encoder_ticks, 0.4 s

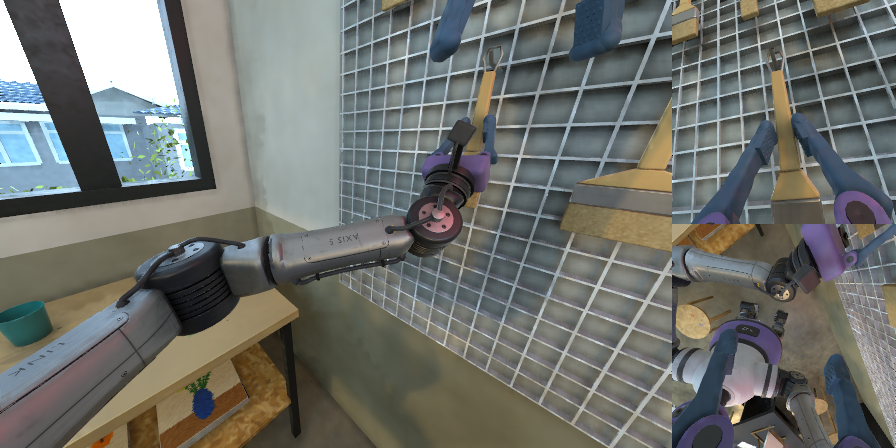R joints 170 10 -135 63 -16 115 -143, 351 -137 662, 0 0 -100, 0 -100 0, 100. L joints 92 -8 -79 76 -44 -48 -63, 547 -222 606, 59 -50 63, -68 -73 6, 19. Torso joints 220. Camera 133 2 590, 93 2 -36, 2 -100 0
3977,2160,512,2768,1867,3358,422,100,3096,1953,1150,2914,1546,1497,1336,19,220

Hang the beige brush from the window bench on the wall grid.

3976,2159,512,2765,1868,3361,422,100,3094,1926,1132,2855,1512,1506,1384,0,220
